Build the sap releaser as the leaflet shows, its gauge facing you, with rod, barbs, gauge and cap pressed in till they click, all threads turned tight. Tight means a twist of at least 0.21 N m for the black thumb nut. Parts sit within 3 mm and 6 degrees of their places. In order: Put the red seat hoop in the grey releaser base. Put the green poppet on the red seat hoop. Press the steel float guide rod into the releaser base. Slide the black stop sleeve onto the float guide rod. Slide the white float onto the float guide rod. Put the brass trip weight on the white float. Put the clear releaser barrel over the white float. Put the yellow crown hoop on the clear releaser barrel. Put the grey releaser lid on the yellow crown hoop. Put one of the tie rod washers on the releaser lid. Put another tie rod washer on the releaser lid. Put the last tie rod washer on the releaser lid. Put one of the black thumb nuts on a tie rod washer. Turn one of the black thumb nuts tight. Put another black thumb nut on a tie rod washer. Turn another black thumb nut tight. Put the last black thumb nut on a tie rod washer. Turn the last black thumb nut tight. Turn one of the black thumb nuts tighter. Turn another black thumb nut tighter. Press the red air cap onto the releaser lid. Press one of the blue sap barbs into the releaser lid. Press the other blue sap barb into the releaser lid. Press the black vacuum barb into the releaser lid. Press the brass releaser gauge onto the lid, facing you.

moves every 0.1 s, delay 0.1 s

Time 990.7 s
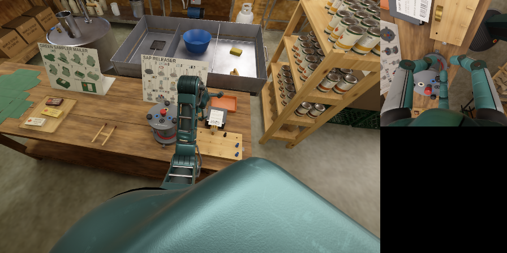C557 R508645361501600501456501410032t500475653i521512652m479512652e495630295 E454557

B500500437
R499500500 B500500446
B500500456
R499500500 B500500467
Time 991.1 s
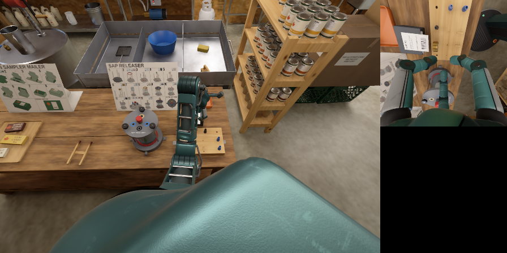C557 R508646361501600501456501410032t500475653i521512652m479512652e495630295 E454557

B500500479
R498500500
hold
hold
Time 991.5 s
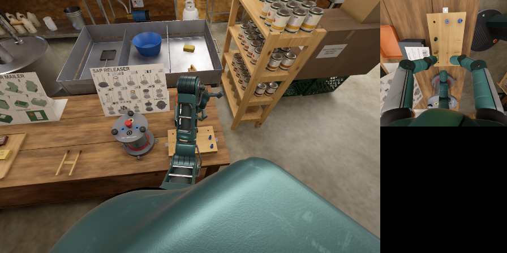C557 R508646362501600501456501410032t500475653i521512652m479512652e495630295 E454557

hold
hold
hold
R505508499
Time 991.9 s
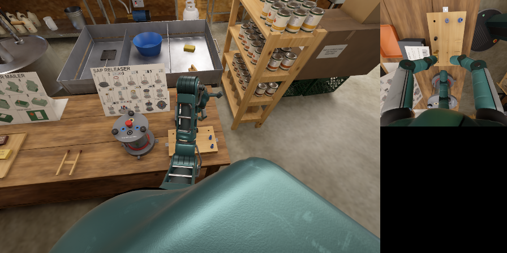C557 R508646362501600501456501410032t500475653i521512652m479512652e495630295 E454557

R510517499500501500500
R516527499500502500500
R521535498500502500500
R525542497500502500500
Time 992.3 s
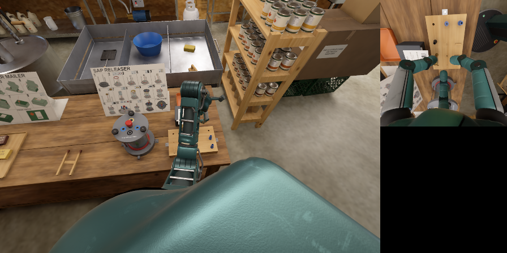C557 R512652361501600501455501411032t500475653i521512652m479512652e497633292 E454557

R527545497500502501500
R526544498500503501500
R524539498
R520532498501502499500
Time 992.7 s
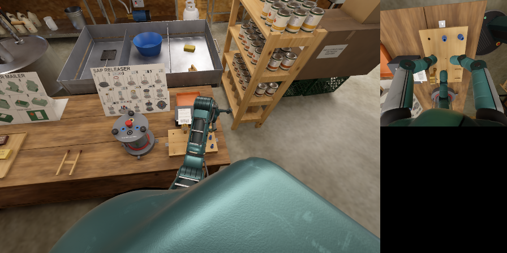C557 R522671360500600500452499412032t500475653i521512652m479512652e500636285 E454557

R515527498
R509521499
R503515500500500500500
R501507500
